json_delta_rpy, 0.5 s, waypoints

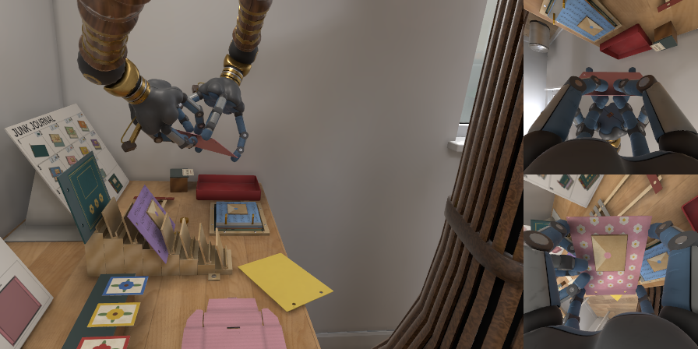R 625 -97 219, 23 50 -83, -89 -24 -39, 173, tips 0 -99 180, 93 0 180, 2 93 179, -94 -1 179. L 645 -51 246, -33 -74 -58, 82 9 -57, 20, tips 0 21 178, 20 0 178, 0 -19 178, -19 0 178. Base. Camera 317 799 434, 15 -94 -30, -98 -18 6

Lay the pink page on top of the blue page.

{"right": {"position": {"x": -6.3, "y": -15.2, "z": -14.4}, "rotation": {"roll": -0.9, "pitch": 1.1, "yaw": -1.8}, "grip": 0.81, "thumb": {"thumb_x": 0.0, "thumb_y": 2.3, "thumb_z": 0.5}, "index": {"index_x": -5.0, "index_y": -1.5, "index_z": 0.3}, "middle": {"middle_x": -4.5, "middle_y": -7.4, "middle_z": 1.0}, "ring": {"ring_x": 7.2, "ring_y": 4.0, "ring_z": 1.1}}, "left": {"position": {"x": 2.3, "y": 17.7, "z": 14.0}, "rotation": {"roll": -0.1, "pitch": 1.9, "yaw": 1.3}, "grip": 0.14, "thumb": {"thumb_x": 0.0, "thumb_y": 2.6, "thumb_z": 0.3}, "index": {"index_x": 3.6, "index_y": 0.0, "index_z": 0.7}, "middle": {"middle_x": -0.2, "middle_y": -3.8, "middle_z": 0.6}, "ring": {"ring_x": -4.0, "ring_y": 0.3, "ring_z": 0.6}}}
